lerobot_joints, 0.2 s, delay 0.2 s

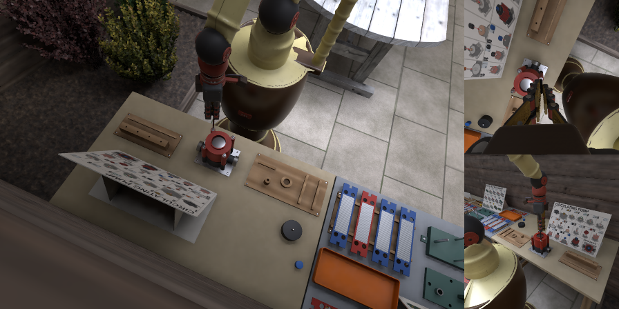R joints 11 -17 39 117 1 41 53, 387 -69 1029, 0 1 -100, -91 -42 0, 4. Torso joints 257. Base. Camera 827 124 1756, -41 -9 -91, -39 92 8
{"j1.pos": 11.4, "j2.pos": -16.6, "j3.pos": 39.1, "j4.pos": 116.7, "j5.pos": 0.7, "j6.pos": 40.8, "j7.pos": 53.4, "grip.pos": 3, "t1.pos": 257.3, "forward.pos": 0.0, "left.pos": 0.0, "turn_left.pos": 0.0}

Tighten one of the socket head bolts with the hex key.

{"j1.pos": 10.1, "j2.pos": -16.1, "j3.pos": 38.9, "j4.pos": 116.4, "j5.pos": -0.6, "j6.pos": 40.9, "j7.pos": -0.2, "grip.pos": 0, "t1.pos": 257.3, "forward.pos": 0.2, "left.pos": 0.1, "turn_left.pos": 0.0}
